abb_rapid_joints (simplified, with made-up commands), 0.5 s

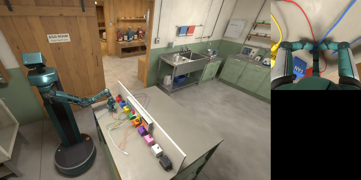R joints -87 44 70 -37 -95 -122, 173 540 903, 0 0 -100, -95 -33 0, 14, tips 0 -17 136, 12 7 136, -13 7 135. Torso joints 644. Base. Camera 1259 188 1943, -71 44 -56, 51 86 3
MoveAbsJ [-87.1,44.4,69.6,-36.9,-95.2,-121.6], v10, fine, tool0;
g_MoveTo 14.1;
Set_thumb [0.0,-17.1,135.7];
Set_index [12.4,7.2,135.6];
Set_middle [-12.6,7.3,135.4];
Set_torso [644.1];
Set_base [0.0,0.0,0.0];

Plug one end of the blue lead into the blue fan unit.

MoveAbsJ [-87.1,45.1,67.1,-36.7,-93.8,-120.6], v20, fine, tool0;
g_MoveTo 0.0;
Set_thumb [0.0,-14.0,133.8];
Set_index [10.6,4.5,134.0];
Set_middle [-13.2,5.1,135.6];
